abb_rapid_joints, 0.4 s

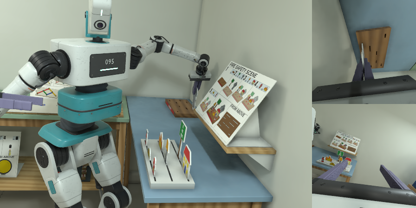R joints -30 33 79 113 -45 91 -63, 276 -421 344, 70 71 -7, 71 -68 21, 128. L joints 62 112 -80 80 -105 82 -68, 122 802 154, -32 35 -88, -66 -75 -6, 5. Torso joints 326. Base. Camera 1070 -884 639, -57 77 -29, 78 62 9
T_ROB_R: MoveAbsJ [-30.0,33.5,78.9,113.5,-45.5,91.4,-63.1], vmax, fine, tool0;
T_ROB_R: g_MoveTo 128.0;
T_ROB_L: MoveAbsJ [62.0,111.6,-79.7,79.5,-105.0,82.2,-67.9], vmax, fine, tool0;
T_ROB_L: g_MoveTo 4.7;
Set_torso [326.2];
Set_base [0.0,0.0,0.0];

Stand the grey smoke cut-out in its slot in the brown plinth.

T_ROB_L: MoveAbsJ [61.7,111.5,-81.2,79.9,-104.6,80.9,-67.2], vmax, fine, tool0;
T_ROB_L: g_MoveTo 0.0;
